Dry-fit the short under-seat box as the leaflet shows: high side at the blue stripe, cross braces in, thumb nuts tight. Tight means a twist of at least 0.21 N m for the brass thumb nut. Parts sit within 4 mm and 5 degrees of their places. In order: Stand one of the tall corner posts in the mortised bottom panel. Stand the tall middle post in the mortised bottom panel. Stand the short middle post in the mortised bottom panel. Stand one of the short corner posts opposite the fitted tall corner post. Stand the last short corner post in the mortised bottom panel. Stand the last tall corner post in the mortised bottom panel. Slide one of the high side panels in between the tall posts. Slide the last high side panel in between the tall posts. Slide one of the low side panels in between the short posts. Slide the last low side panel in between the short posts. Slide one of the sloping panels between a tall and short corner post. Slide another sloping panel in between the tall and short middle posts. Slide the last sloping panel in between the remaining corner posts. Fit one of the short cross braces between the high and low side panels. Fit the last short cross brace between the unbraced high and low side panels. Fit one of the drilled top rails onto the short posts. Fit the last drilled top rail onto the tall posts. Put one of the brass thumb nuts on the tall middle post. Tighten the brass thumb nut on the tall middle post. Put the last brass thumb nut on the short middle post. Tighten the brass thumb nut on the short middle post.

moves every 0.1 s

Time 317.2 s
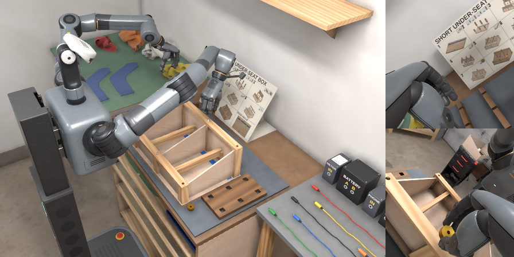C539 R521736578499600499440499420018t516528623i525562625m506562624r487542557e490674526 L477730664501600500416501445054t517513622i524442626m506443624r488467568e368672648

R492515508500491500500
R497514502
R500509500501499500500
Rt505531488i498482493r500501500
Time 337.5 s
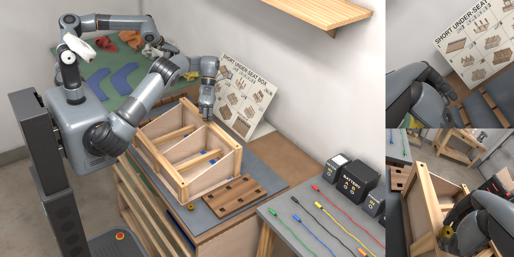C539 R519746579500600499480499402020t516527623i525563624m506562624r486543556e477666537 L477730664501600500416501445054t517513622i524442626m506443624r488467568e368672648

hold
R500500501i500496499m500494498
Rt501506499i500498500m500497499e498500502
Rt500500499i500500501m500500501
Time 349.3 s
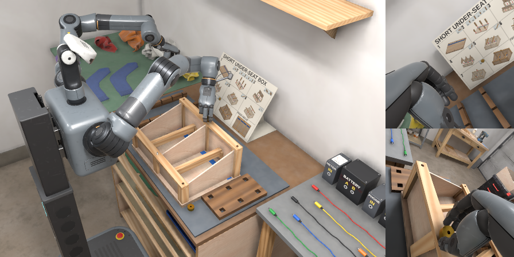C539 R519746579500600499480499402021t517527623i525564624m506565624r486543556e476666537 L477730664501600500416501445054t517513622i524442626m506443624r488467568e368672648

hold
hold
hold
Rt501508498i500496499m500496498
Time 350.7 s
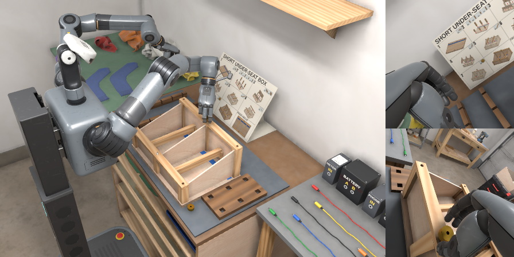C539 R519746579500600499480499402038t517519624i526573624m506573624r487540562e476666537 L477730664501600500416501445054t517513622i524442626m506443624r488467568e368672648

R500495500500489500500i500501500r500500504e502493493
R500491500500478500500e500486488
R500489500501465501500e494478484
R499490500501454501500e489472480
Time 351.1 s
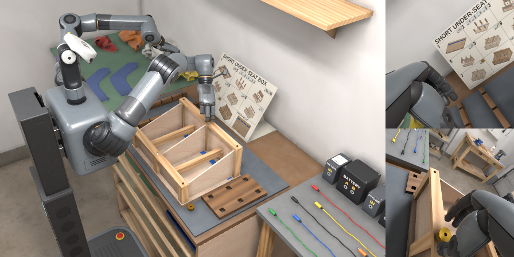C539 R519743579499600499511499401038t517519624i526574624m506574624r487540566e475660533 L477730664501600500416500445054t517513622i524442626m506443624r488467568e368672648

R499493500500449500500e490470475
R499496500500447499500e492472470
R500499500500448500500e498476464
R500500500501448500500e511485455
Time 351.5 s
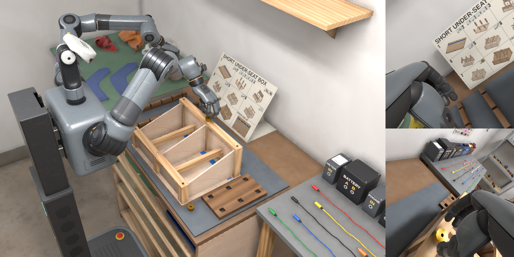C539 R519741580499600498578499437038t517519624i526574624m506574624r487540566e472649520 L477730664501600500416501445054t517513622i524442626m506443624r488467568e368672648

R500500500501447501500e524496445
R499501500501447501500e532509438
R499501499501447501500e533520437
R500500499501447500500e527524439
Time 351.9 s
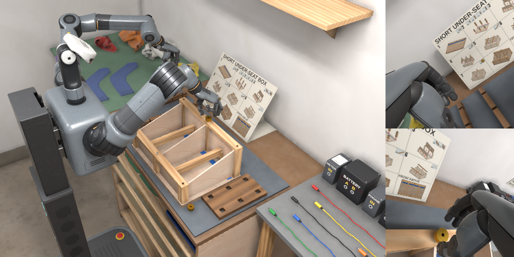C539 R518741580499600498599502511038t517519624i526574624m506574624r487540566e484651495 L477730664501600500416501445054t517513622i524442626m506443624r488467568e368672648

R500500499501447500500e523529443
R500501499501449501500
R501500499501454501500
R501500499501460501500
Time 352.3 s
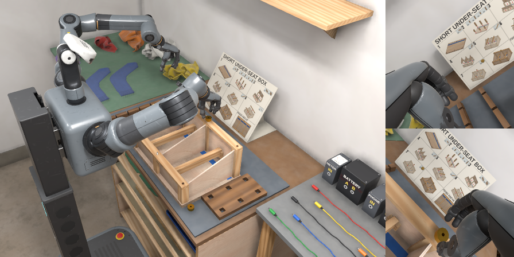C539 R518741580500600498565502576038t517519624i526574624m506574624r487540566e490661476 L477730664501600500416501445054t517513622i524442626m506443624r488467568e368672648

R501500500501463501500
R501500500501463501500e511522489
R501500499501464500500e517533491
R502501498500462500500e519538496
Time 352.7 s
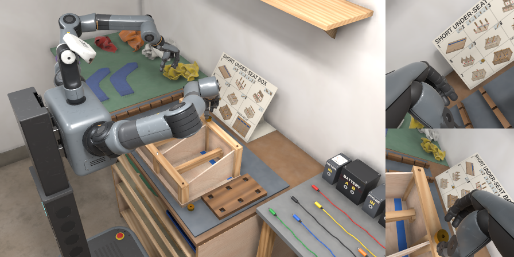C539 R518741580500600499515501599038t517519624i526574624m506574624r487540566e495670471 L477730664501600500416501445054t517513622i524442626m506443624r488467568e368672648

R502500498499458501500e521543505
R500500499500455501500
R500501499500451501500
R500500500500448501500
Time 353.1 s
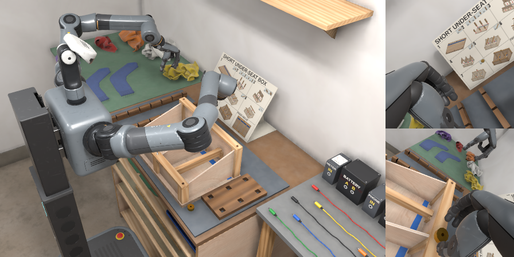C539 R518741579500600499451501587038t517519624i526574624m506574624r487540566e502685477 L477730664501600500416501445054t517513622i524442626m506443624r488467568e368672648

R499500500499447501500
R500501500499447500500e505514551
R500501500499446500500
R500500500499446500500e495505555
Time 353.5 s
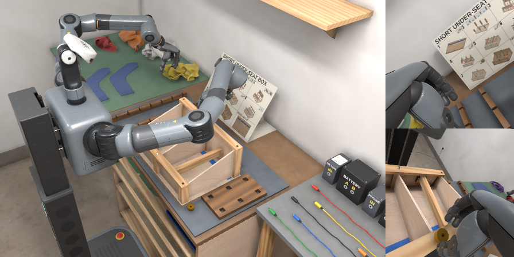C539 R518740579500600500403500526038t517519624i526574624m506574624r487540566e505692498 L477730664501600500416501445054t517513622i524442626m506443624r488467568e368672648

R500501500498447500500e490500553
R500502500498447499500e486493547
R499505500499449499500e481477542
R500506500499453499500e477468535
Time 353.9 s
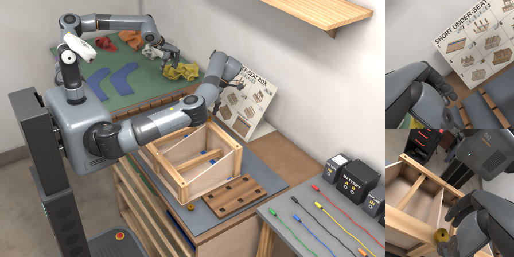C539 R518742579498600500413499451038t517519624i526574624m506574624r487540566e500688517 L477730664501600500416501445054t517513622i524442626m506443624r488467568e368672648

R501507499499460498500e482476525
R501510499499466499500e490490514
R501509498499478499500e496497506
R501504499499491499500e499500502
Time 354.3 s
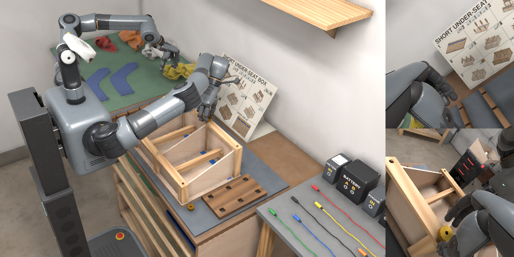C539 R518746579499600500446499416038t517519624i526574624m506574624r487540566e495682524 L477730664501600500416501445054t517513622i524442626m506443624r488467568e368672648

hold
hold
Rt500501500m500499500
Rt500505500i500496500m500495500
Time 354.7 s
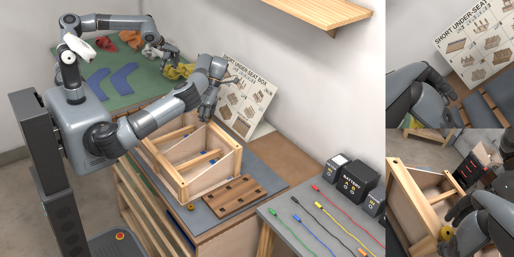C539 R518746579500600499447499415038t517520624i526574624m506573624r487540566e495682524 L477730664501600500416501445054t517513622i524442626m506443624r488467568e368672648

hold
Rt500505500i500496500m500495500
Rt500504500i500496500m500495500
Rt500504500i500496500m500495500
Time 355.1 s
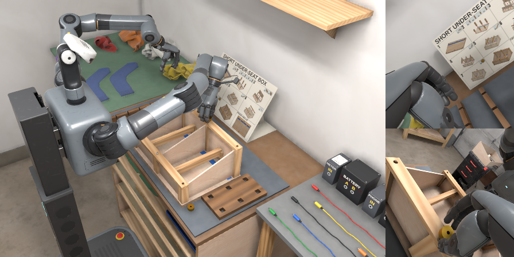C539 R519746579500600499447499415026t517525624i526569624m506567624r487540566e495682524 L477730664501600500416501445054t517513622i524442626m506443624r488467568e368672648

Rt500504500i500496500m500495500
Rt500499500i500496500m500495500
Ri500496500m500500499
Ri500496500m500501500
Ri500496500
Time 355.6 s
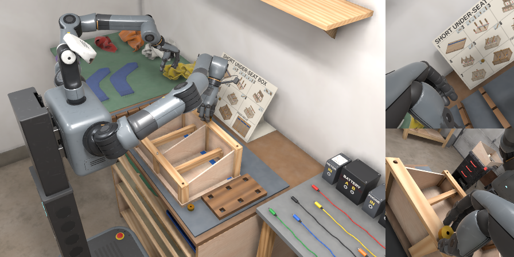C539 R519746579500600499447499415024t517524624i525564625m506565624r487540566e495682524 L477730664501600500416501445054t517513622i524442626m506443624r488467568e368672648

Rt500504499i500499500m500499500
Rt501509498i500498499m500496499r500500499
Rt501511498i500498499r500500497
Ri500496499m500496499
R500500499500509500500t501510498i500495498m500495498r500500497
R500500499500523500500t501511498i499493498m500494498r500500497
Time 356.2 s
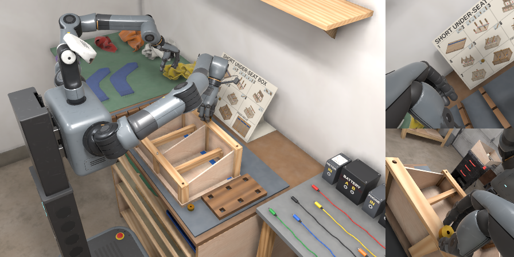C539 R518746579500600499443499418021t517527623i525564625m506564625r487540563e495683524 L477730664501600500416501445054t517513622i524442626m506443624r488467568e368672648

R500500500500532500500t501512497e503501495
R500500500500534500500r500500497
R500500499500534500500t502513496r500500497
R500500499500534500500t502515496i499493498m500493497e506496482
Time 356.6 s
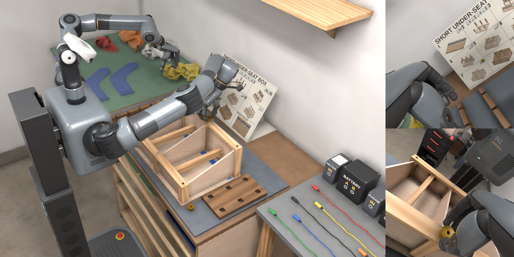C539 R518746579500600498411499454020t516527623i525563624m506563624r487540560e497683520 L477730664501600500416501445054t517513622i524442626m506443624r488467568e368672648

R499500499500535500500t502517496i499492498m500492497r500501498
R499500500500535500500r500501498e510500470
R500500499500534500500t502517495i499492497e514509464
R500500499501534500500r500501499e513511460
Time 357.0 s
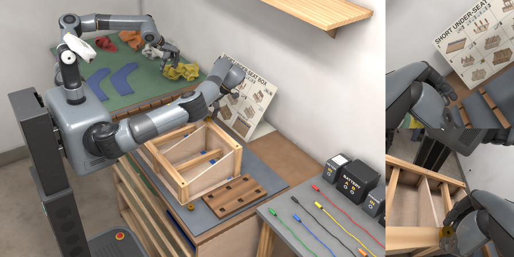C539 R518746579500600498400500505020t516527623i525563624m506563624r487541557e501683508 L477730664501600500416501445054t517513622i524442626m506443624r488467568e368672648

R500500499501534500500e509508460
R500499500500535500500
R499499500500535500500
R499499500501534499500
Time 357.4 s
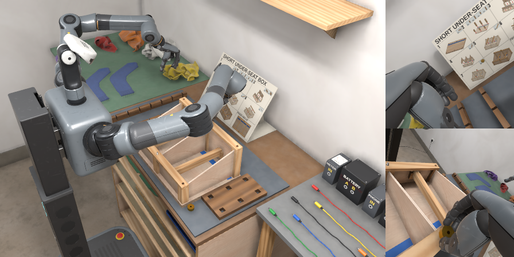C539 R518746579499600498416500554020t516528623i525563624m506563624r487542557e503684492 L477730664501600500416501445054t517513622i524442626m506443624r488467568e368672648

R500499499501534499500e495486470
R500499499501534500500
R500499500500534500500
R499499500500535499500e488479480
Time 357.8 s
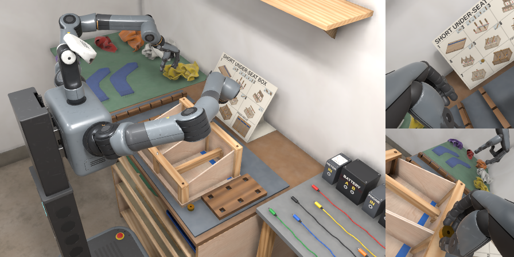C539 R518746579498600498453501588020t516528623i525563624m506563624r487542557e500678480 L477730664501600500416501445054t517513622i524442626m506443624r488467568e368672648

R499500500500535499500
R499500500500534499500e484472491
R499500501500533499500
R500500501500533499500t503516496r500501499e477461509
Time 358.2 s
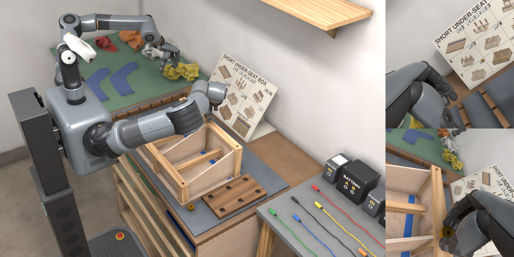C539 R518746580498600498503502600020t516528623i525563624m506563624r487542557e494666476 L477730664501600500416501445054t517513622i524442626m506443624r488467568e368672648

R499500501500531499500
R499499500500528499500e473463521
R499500499500527499500e484480512
R500500499499530499500e501501500
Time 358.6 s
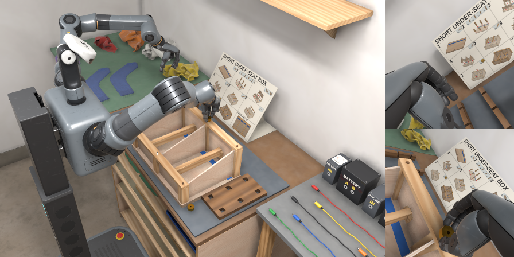C539 R518746580499600499545502589020t517527623i525563624m506563624r486543556e485653483 L477730664501600500416501445054t517513622i524442626m506443624r488467568e368672648

R501500499500533499500e512514495
R502500500500535499500e515518499
R501500500500535500500e514516507
R499500501500534500500
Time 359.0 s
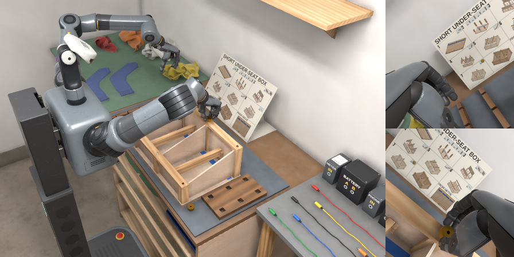C539 R519746579499600499583501556020t517527623i525563624m506563624r486543556e490659483 L477730664501600500416501445054t517513622i524442626m506443624r488467568e368672648

R499500501500534500500
R500500500500535500500
R500500500499535500500
R500500500499535500500e493495535
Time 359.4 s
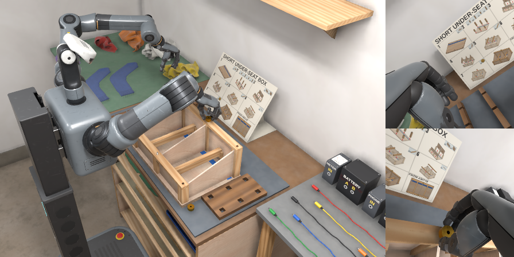C539 R518746580499600500600501508020t517527623i525563624m506563624r486543556e490658494 L477730664501600500416501445054t517513622i524442626m506443624r488467568e368672648

R500500500499534500500
R500500500499534500500
R500500500500535500500
R500500500500535499500e494504531
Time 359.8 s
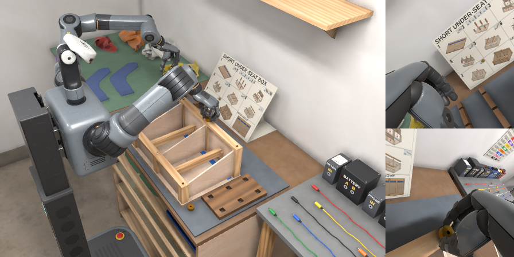C539 R519746580499600500590501457020t517527623i525563624m506563624r486543556e488658508 L477730664501600500416501445054t517513622i524442626m506443624r488467568e368672648

R501500499499534500500
R500500499499534500500e494507528
R500500499500534500500e492507527
R500500499500534500500
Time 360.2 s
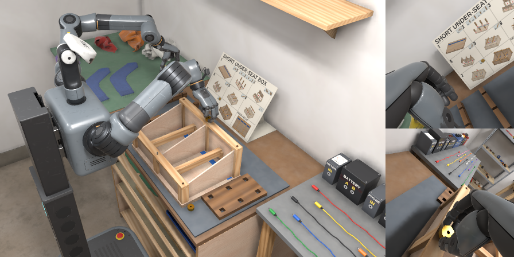C539 R519746579500600499557500418020t517527623i525563624m506563624r486543556e485661520 L477730664501600500416501445054t517513622i524442626m506443624r488467568e368672648

R500500500500535500500
R501500500499534500500
R501500499499534500500e497512518
R500501498499533500500e481502527
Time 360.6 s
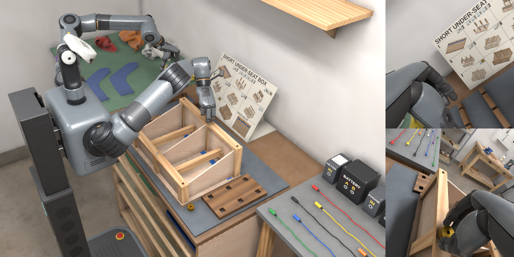C539 R519746579500600499509499400020t517527623i525563624m506563624r486543556e484666528 L477730664501600500416501445054t517513622i524442626m506443624r488467568e368672648

R499501499500531500500e469498534
R499499501501519500500e477499524
hold
Rt502514496i499493498m500493497
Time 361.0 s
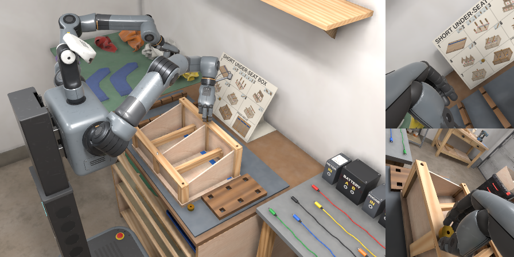C539 R519746579500600499479499402020t517527623i525563624m506563624r486543556e476666537 L477730664501600500416501445054t517513622i524442626m506443624r488467568e368672648

Rt502511497i500495499m500495498
hold
hold
Rt501508498i500496499m500496498
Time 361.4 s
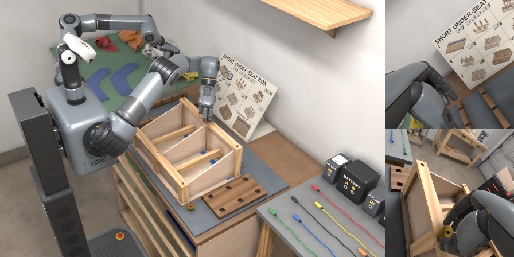C539 R519746579499600499480499402020t517527623i525564624m506563624r486543556e476666537 L477730664501600500416501445054t517513622i524442626m506443624r488467568e368672648

Rt500502500i500499500m500499500
Rt500499500i500501500m500501500
Rt500499500
Rt500498500i500502500m500502500
Rt500498500i500503500m500503500
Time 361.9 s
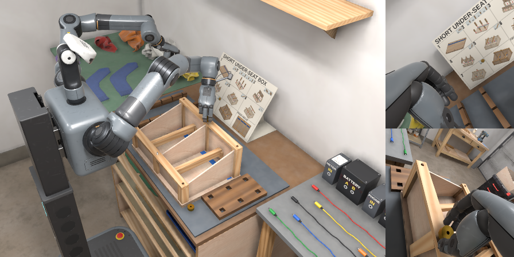C539 R519746579499600499480499402025t517524624i525565624m506565624r486543556e476666537 L477730664501600500416501445054t517513622i524442626m506443624r488467568e368672648

Rt500493500i501507500m500509500r500499503
Rt500492500i501509500m500510500r500499505
Rt500495500i501508500m500508500r500499505
Rr500499505
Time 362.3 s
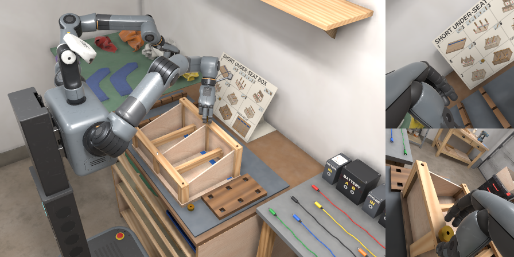C539 R519746579499600499480499402041t517518624i526575624m506575625r487542561e476666537 L477730664501600500416501445054t517513622i524442626m506443624r488467568e368672648

Rr500499505
Rr500499505
R500499500500497500500
R499496500500486500500e501492492
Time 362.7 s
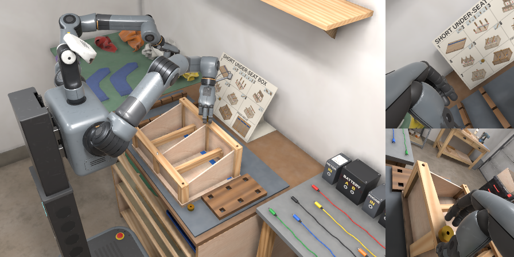C539 R519746579499600499484499401042t517518624i526576624m506576625r487541566e476666537 L477730664501600500416501445054t517513622i524442626m506443624r488467568e368672648

R498493499500473500500e499484486
R499491499500460500500e493475482
R500491500501451499500e489469478
R499494500501446500500e489468472
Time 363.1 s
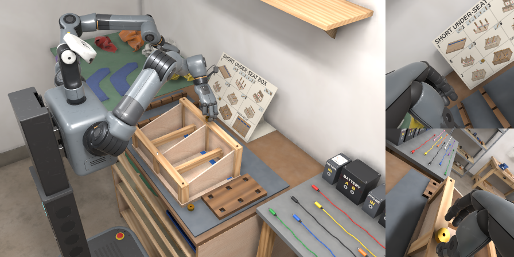C539 R519742579500600499545500411042t517518624i526576624m506576625r487541566e473656530 L477730664501600500416501445054t517513622i524442626m506443624r488467568e368672648

R499497499500445500500
R501499499500445500500e505480457
R501500500500445500500e522492446
R500501500501444501500e533505437
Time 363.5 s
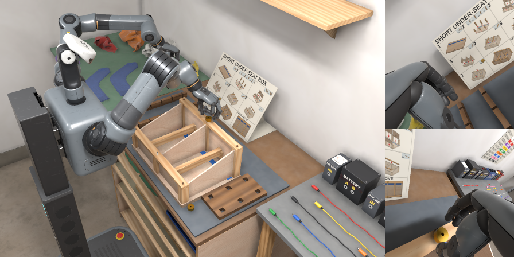C539 R519742579499600498596500473042t517518624i526576624m506576625r487541566e476648512 L477730664501600500416501445054t517513622i524442626m506443624r488467568e368672648

R500501499501445501500e536518432
R500501500502445501500e533527433
R501500500502445501500e525529439
R501500499501446500500
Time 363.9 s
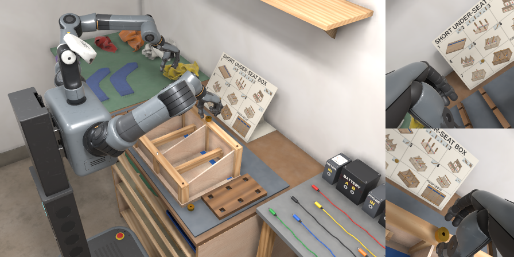C539 R518742580499600498585502553042t517518624i526576624m506576625r487541566e489657485 L477729664501600500416501445054t517513622i524442626m506443624r488467568e368672648

R501500499501449500500
R501500500501456501500
R502499500501462501500
R502500500501466501500e508516491
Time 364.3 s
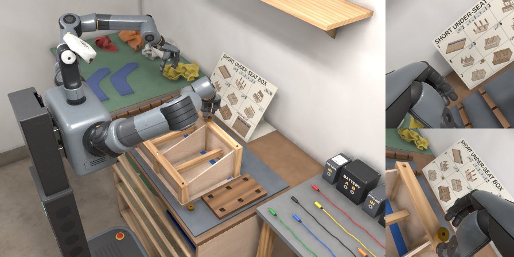C539 R518742580499600498537502593042t517518624i526576624m506576625r487541566e491663474 L477730664501600500416501445054t517513622i524442626m506443624r488467568e368672648

R502500500501466500500e515528492
R502501499500464500500e519537495
R501501499500462500500e520540501
R500500499500456501500e521543512
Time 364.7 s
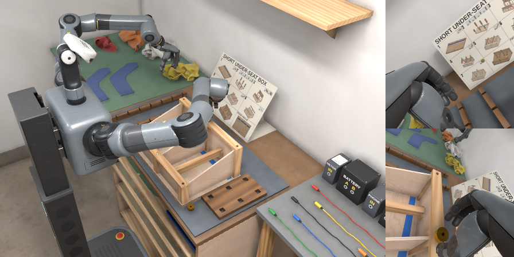C539 R519742580500600499483501598042t517518624i526576624m506576625r487541566e498677472 L477729664501600500416501445054t517513622i524442626m506443624r488467568e368672648

R500500500499449501500
R499501500499445501500
R499500501500444501500e511520548
R499501501500444501500
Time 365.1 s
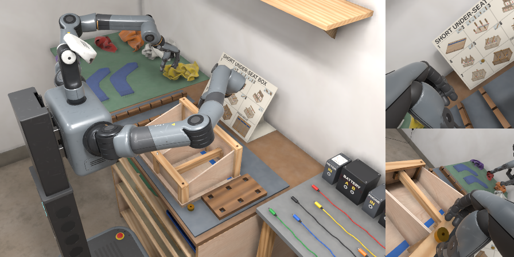C539 R519742580499600500417500555042t517518624i526576624m506576625r487541566e505690486 L477730664501600500416501445054t517513622i524442626m506443624r488467568e368672648

R499502500499444500500e501512558
R499505499499445500500e495506556
R499507500499446500500e491504553
R499510500498454499500e490505541
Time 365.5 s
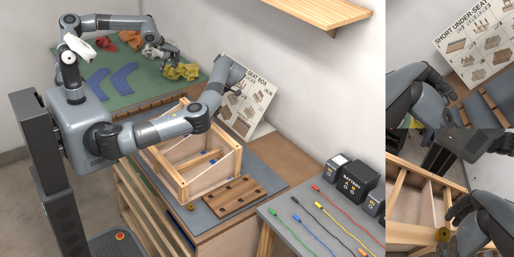C539 R518744580498600500402498479042t517518624i526576624m506576625r487541566e504693509 L477730664501600500416501445054t517513622i524442626m506443624r488467568e368672648

R499512499498464499500e492506528
R500508499498479499500e495503517
R501503499499492499500
hold
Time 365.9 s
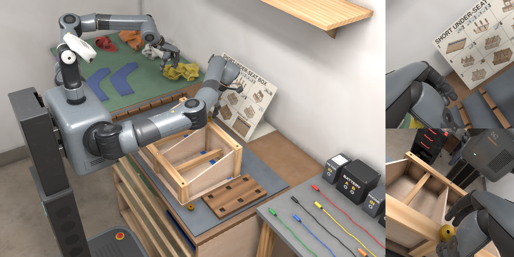C539 R518747580499600499411499454042t517518624i526576624m506576625r487541566e502695516 L477730664501600500416501445054t517513622i524442626m506443624r488467568e368672648

hold
hold
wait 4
Rt500505500i500496500m500495500
hold
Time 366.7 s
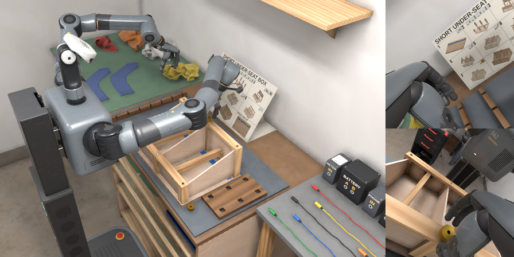C539 R518747579499600499411499454040t517518624i526575624m506575625r487541566e502695516 L477730664501600500416501445054t517513622i524442626m506443624r488467568e368672648

Rt500505500i500496500m500495500
Rt500504500i500496500m500495500
Rt500504500i500496500m500495500
Rt500504500i500496500m500495500
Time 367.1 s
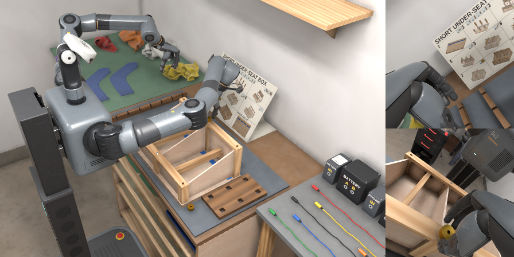C539 R518747579499600499411499454029t517524624i526570624m506568625r487541566e502695516 L477730664501600500416501445054t517513622i524442626m506443624r488467568e368672648

Rt500504500i500496500m500495500
Rt500499500i500496500m500495500
Ri500496500m500495500
Ri500496500m500500499
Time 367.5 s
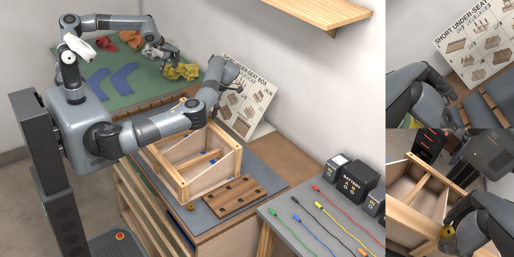C539 R518747579499600499411499454024t517524624i525565625m506563625r487541566e502695516 L477730664501600500416501445054t517513622i524442626m506443624r488467568e368672648

Ri500496500m500501500
R501501500t500501500i500495500
Rt500512498i500496499m500494499r500500499
Rt501521494i499493497m500490496r500500497
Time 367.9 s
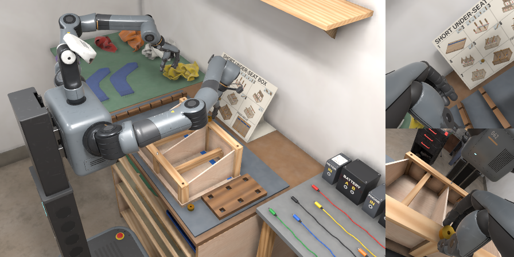C539 R518747579499600499411499454022t517524624i525562625m506563625r487541566e502695516 L477730664501600500416501445054t517513622i524442626m506443624r488467568e368672648

R500500500500506500500t501518496i500494498m500492497
R499501500500518500500t502519495i499491497m500491496r500500497
R500501500500527500500t503521494i499489497m500489496r500500497
R500500499500530500500t503524492i499488496m500488495e506497476
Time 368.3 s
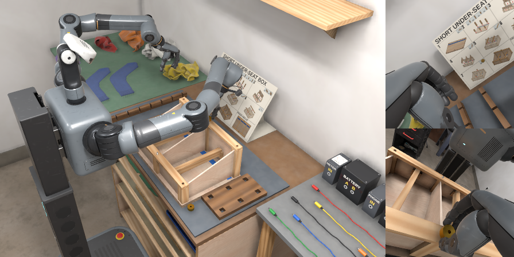C539 R518747580500600498403499476019t516527623i525563625m506562624r487541562e503695512 L477730664501600500416501445054t517513622i524442626m506443624r488467568e368672648

R500500500500532500500t504527490i499487495m500487494r500500497
R501500500500532500500t504530488i499485494m500485493r500500497
R501500500500532500500t505531488i499484494e504494470
R500500500501532500500r500501497
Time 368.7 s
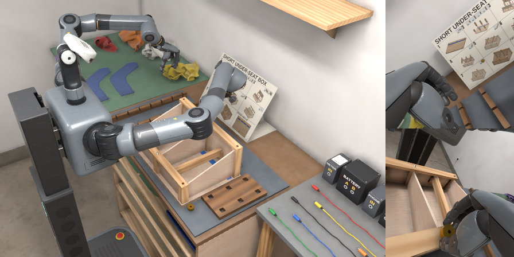C539 R518747580499600498403500523018t516528623i525562624m506562624r487541559e505693500 L477730664501600500416501445054t517513622i524442626m506443624r488467568e368672648

R500500500501532500500
R501500499500532500500
R501500499500532500500e497488470
R501500500500532499500
